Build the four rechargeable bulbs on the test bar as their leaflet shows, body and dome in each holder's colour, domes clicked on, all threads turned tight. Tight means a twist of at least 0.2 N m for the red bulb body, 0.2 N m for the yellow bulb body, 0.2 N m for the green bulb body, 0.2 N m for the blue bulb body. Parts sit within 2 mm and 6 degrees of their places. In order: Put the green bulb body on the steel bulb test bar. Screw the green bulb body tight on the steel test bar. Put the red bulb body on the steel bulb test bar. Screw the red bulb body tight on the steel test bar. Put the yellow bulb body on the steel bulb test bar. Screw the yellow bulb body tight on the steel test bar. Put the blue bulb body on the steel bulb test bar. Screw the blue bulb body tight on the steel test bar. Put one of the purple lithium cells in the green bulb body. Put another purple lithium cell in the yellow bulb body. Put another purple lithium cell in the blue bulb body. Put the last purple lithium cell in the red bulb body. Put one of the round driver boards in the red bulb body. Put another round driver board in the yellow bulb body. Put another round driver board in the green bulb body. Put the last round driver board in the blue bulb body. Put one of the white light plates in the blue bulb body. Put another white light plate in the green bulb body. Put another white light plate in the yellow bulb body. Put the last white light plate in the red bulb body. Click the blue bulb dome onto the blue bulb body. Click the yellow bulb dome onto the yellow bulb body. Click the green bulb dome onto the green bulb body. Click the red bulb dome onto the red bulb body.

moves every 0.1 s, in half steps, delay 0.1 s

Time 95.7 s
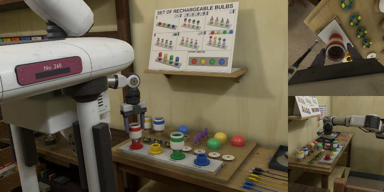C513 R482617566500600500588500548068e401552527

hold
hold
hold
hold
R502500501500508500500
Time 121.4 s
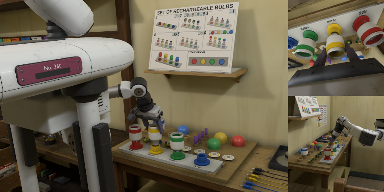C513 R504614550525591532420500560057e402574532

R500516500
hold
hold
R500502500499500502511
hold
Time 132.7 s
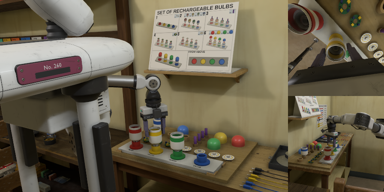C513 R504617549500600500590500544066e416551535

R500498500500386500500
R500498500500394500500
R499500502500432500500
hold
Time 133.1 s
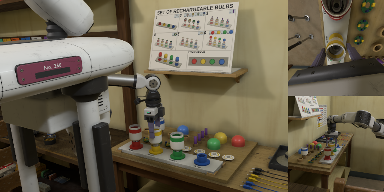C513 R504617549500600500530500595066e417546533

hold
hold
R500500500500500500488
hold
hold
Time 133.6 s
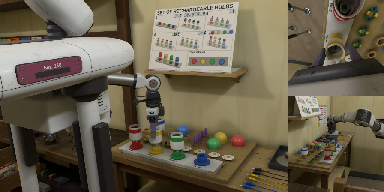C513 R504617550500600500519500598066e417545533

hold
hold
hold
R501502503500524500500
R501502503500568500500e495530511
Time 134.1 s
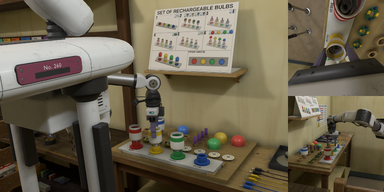C513 R504617549500600500519500598057e417545533

R501502503500602500500
R501502503500614500500
R502502501500614500500
R502502501498614499500
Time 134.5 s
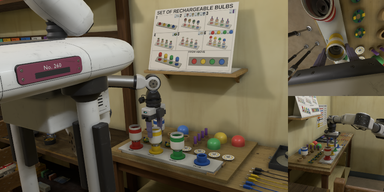C513 R504617549500600500573500568057e416551535

R502502501498614499500
R502502501498614499500
R502502501500614500500
R502504501501616498500e499538508
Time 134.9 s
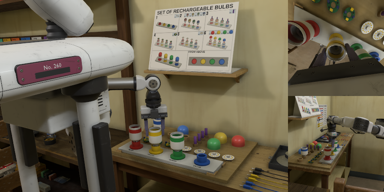C513 R504618549499600500599500483057e415559537

R502504501499616497500
R502504501498614499500
R502504501498614499500
R502504501499614497500
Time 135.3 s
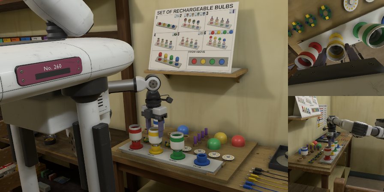C513 R504618549499600500562501422057e416564538

R502504501499614497500
R502504501498616499500
R502504501498616499500
R502504501496614498500
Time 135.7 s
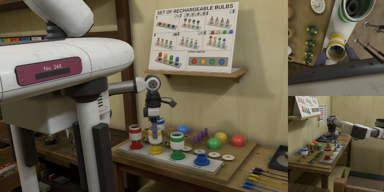C513 R504618550499600501474501403057e416570539

R502504501496614498500
R500504500498614499500
R500504500498614499500e506510502
R502504501500614500500e498492499
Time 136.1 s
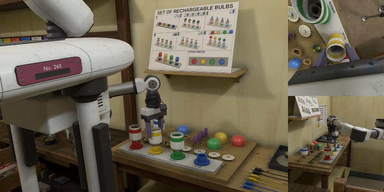C513 R504618550500600500417500444057e416573540

R502504501500614500500
R502504501500616500500
R500504500498616499500
R502504501498614499500
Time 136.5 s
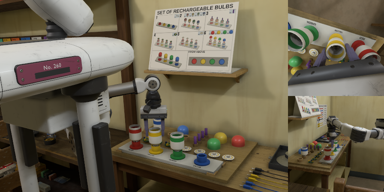C513 R504618550500600500403500524057e416573540

R502504501498614499500
R503504499499614497500
R503504499499590497510
R503504499499546497509
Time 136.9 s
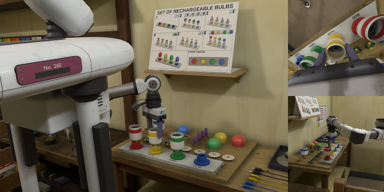C513 R504618550499600500452500588057e417576540

hold
hold
hold
R498500499500500500500
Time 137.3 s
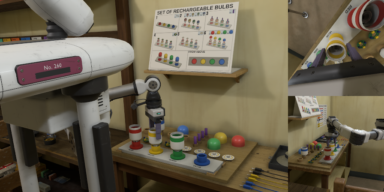C513 R504619549500600500470500595066e417577540

R499500502500476500500
R499500502500432500500e497474497
R500498500500400500500e492448492
R500498500502388501500
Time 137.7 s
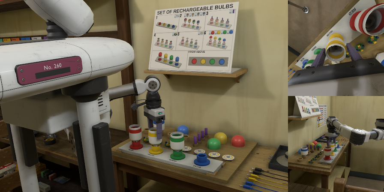C513 R504619550500600500450500586066e416575540

R500500500499388502500
R500500500500388500500
R500500500500388500500
R500500500500388500500
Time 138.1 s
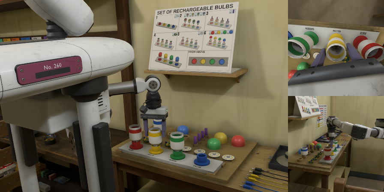C513 R504619550500600500403500523066e415567539

R499500502500386500500
R500500500500386500500
R500498500500388500500
R500498500500388500500e502486496
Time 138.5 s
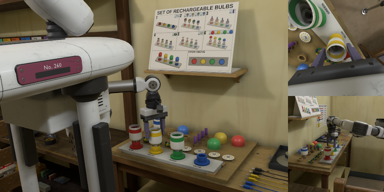C513 R504619549500600500424500435066e415561538

R500500500500388500500
R500500500500388500500
R500500500499388502500
R500500500500388500500
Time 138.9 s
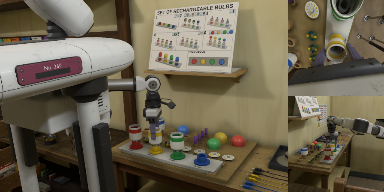C513 R504618550500600500496500400066e415556536

R500500500500388500500
R500500500500388500500e503476493
R500498500500388500500e502488496
R500500500502388501500e500500500
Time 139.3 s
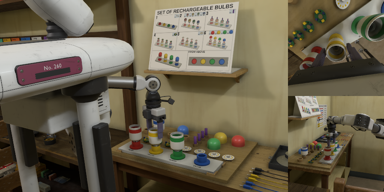C513 R504618549500600500570500429066e416551535

R500500500501388503500e497508503
R500500500500388500500
R500500500500388500500e499506502
R500500500500388500500e499506502
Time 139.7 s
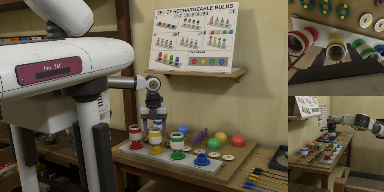C513 R504618549500600500600500493066e416551535

R500500500500388500500e501494498
R500500500500386500500e500502500
R500500500500386500500e500502500
R499500502500388500500
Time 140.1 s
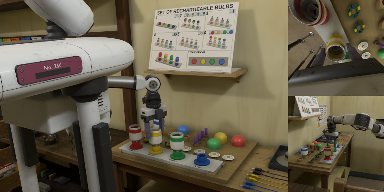C513 R504618549500600500573500568066e416552535

R500498500499412502500
R500500500499456502500
hold
R500500500
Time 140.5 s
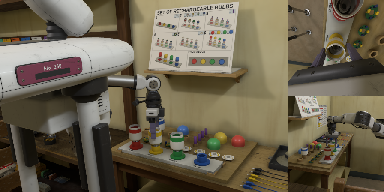C513 R504618549500600500521500598066e417548534

hold
hold
R500500500500500500486
hold
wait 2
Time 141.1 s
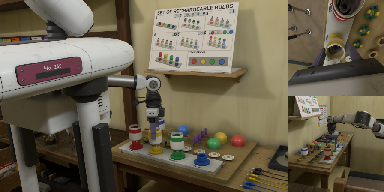C513 R504618549500600500521500598060e417548534

hold
hold
R499500502501508498500
R499500502501546498500
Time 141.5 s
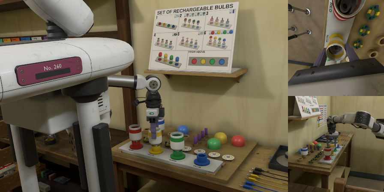C513 R504618549500600499521501598056e417548534

R499500502500586500500
R501502503500608500500e495538513
R501502503501612498500
R501502503501612498500
